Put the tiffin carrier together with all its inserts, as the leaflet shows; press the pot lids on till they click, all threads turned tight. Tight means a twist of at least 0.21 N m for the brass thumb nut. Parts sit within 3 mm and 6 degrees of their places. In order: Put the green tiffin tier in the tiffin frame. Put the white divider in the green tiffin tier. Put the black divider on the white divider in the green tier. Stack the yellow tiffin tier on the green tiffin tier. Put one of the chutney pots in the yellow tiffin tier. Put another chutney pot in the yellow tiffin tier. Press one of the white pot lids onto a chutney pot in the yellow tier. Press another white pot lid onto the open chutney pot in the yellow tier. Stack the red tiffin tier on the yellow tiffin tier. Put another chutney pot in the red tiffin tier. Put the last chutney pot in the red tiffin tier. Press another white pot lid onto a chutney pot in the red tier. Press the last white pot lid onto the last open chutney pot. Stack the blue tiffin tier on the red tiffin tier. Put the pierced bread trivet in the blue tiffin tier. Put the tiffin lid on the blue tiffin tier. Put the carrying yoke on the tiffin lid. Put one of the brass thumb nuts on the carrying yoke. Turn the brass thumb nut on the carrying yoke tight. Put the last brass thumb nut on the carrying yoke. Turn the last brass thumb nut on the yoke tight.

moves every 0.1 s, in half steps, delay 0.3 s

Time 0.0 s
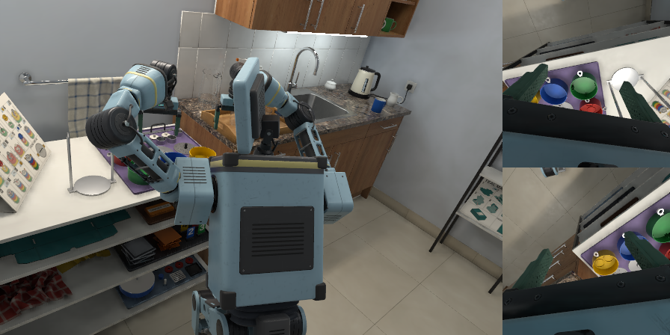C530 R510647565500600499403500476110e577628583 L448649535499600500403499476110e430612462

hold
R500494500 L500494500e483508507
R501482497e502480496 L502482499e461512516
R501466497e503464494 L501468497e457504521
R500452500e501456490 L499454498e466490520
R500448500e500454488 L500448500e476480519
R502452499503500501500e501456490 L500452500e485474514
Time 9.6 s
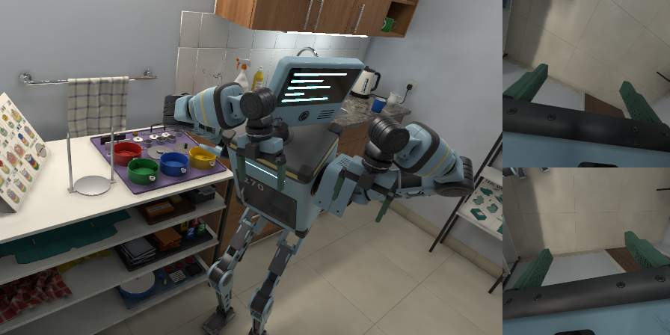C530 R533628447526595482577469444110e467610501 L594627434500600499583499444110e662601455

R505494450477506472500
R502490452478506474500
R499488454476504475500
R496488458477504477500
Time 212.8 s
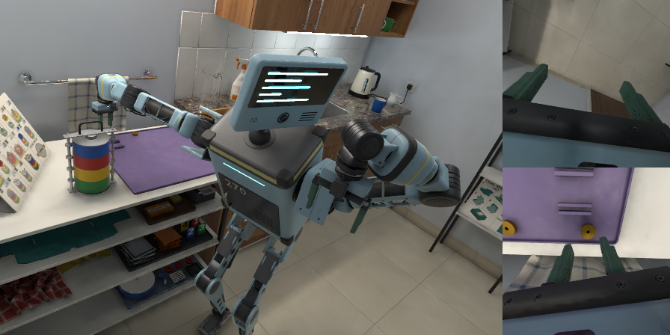C530 R364711648500600500441500419040e413643590 L573627419500600499581499441110e642601438

R499554498
R499562498
R499556498
R499542498
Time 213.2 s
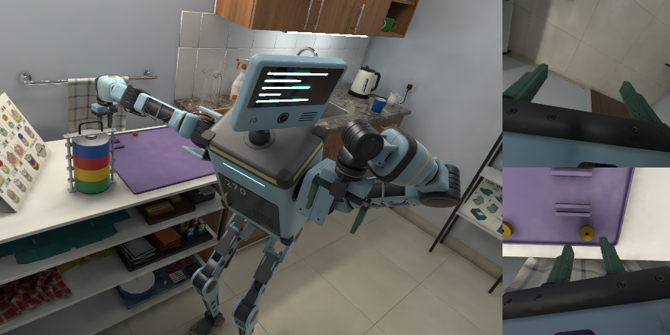C530 R364715648500600500441500419040e413644590 L573627419500600499581499441110e642601438

R498528501
R500516500
hold
hold
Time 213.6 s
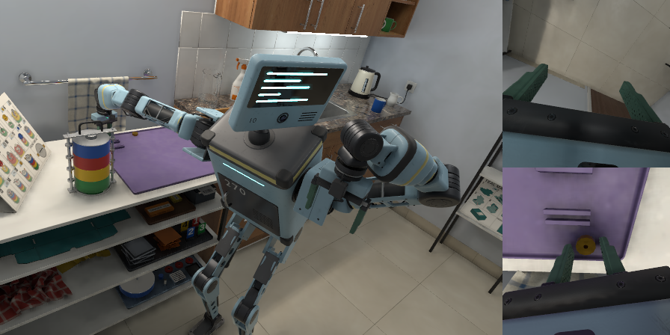C530 R364726648500600500441500419040e414649593 L573627419500600499581499441110e642601437

R500500500498500501460
hold
R500500500500500500500
hold
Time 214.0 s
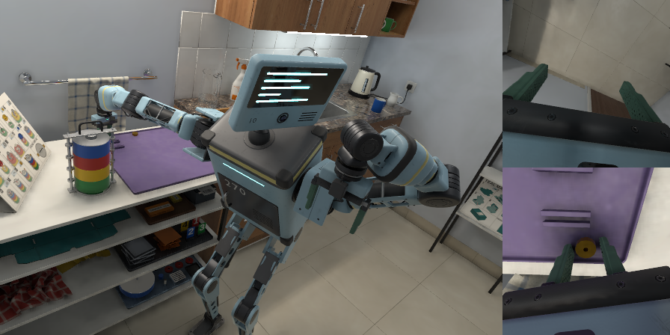C530 R364727648500600500441500419040e414650594 L573627419500600499581499441110e642601437

hold
hold
R501472497
R502442492500496500500
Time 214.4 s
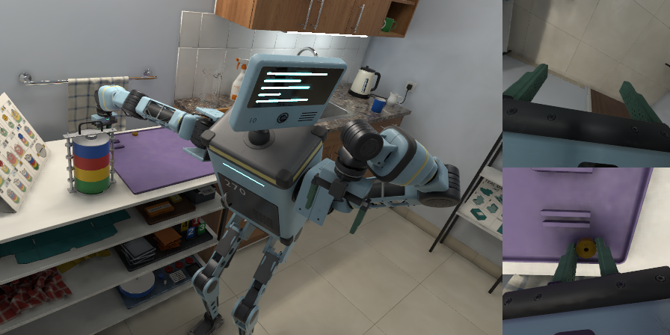C530 R364727648500600500441500419029e414651594 L573627419500600499581499441110e642601438

R508422474500486500500e479442445
R518416459500476500500
R525424448500470500500
R529438439501466497500
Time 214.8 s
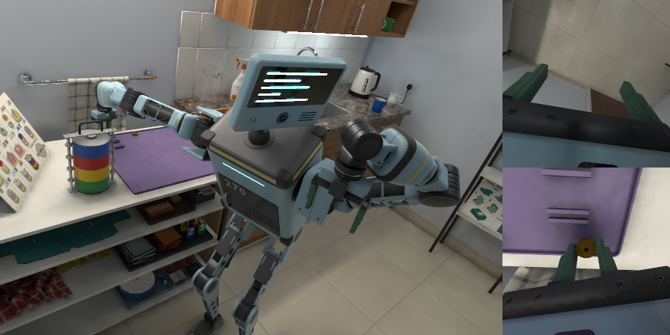C530 R364719646500600500443499418029e413647590 L573627419501600499581499441110e642601438

R530450436501464497500
R529456434501464497500
R530456433499462498500
R530456433499462498500e510462422
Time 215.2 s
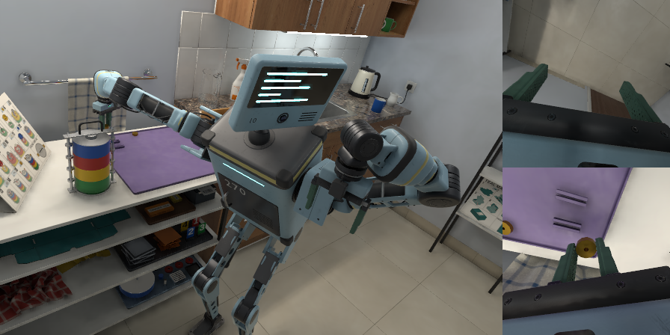C530 R370702633499600500467500406029e408629568 L573627419501600499581499441110e642601437

R529458434499462498500
R529458434501462497500
R530456433501464497500
R530454433499464498500e522478427
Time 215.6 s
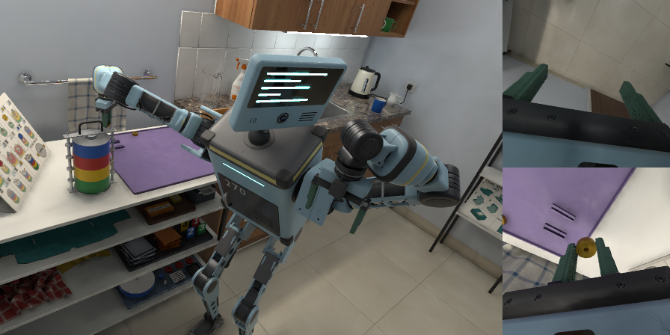C530 R375694620499600500491500400029e409622556 L573627419501600499581499441110e642601438

R529456434499462498500e524484430
R527458435499462498500
R530456436499464498500
R530454436500464500500
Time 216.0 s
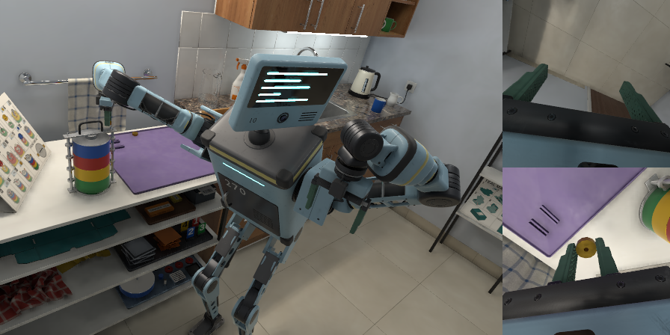C530 R381684606499600500519500402029e414614540 L573627419501600499581499441110e642601438

R530456436500464500500
R528456437499464498500e538490438
R528456437499464498500e539496440
R527456435501464497500e549484445
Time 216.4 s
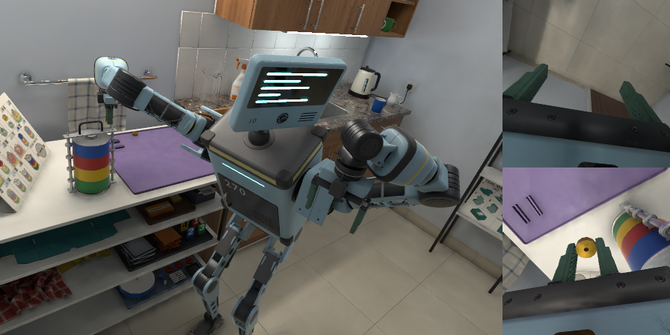C530 R387674591499600500546500411029e422608526 L573627419501600499581499441110e642601438

R529456434500464500500e556476453
R528454437500464500500e552490451
R526464443499468498500e540508453
R522480450499472498500e533508462
